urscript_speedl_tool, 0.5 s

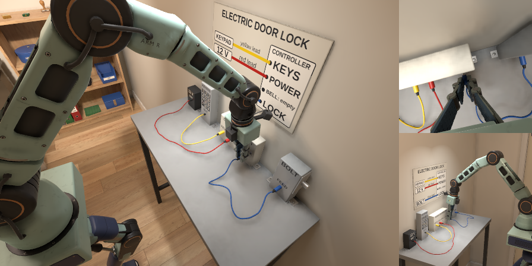R 151 552 467, 15 98 10, 53 1 -85, 11. Base. Camera 615, 0 69 72, 100 0 0

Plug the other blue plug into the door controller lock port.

speedl(in_tool([0.022, 0.001, 0.004, 0.00, 0.00, 0.00]), a=5)
rq_move(255)
set_base([-0.001, 0.000, -0.001])
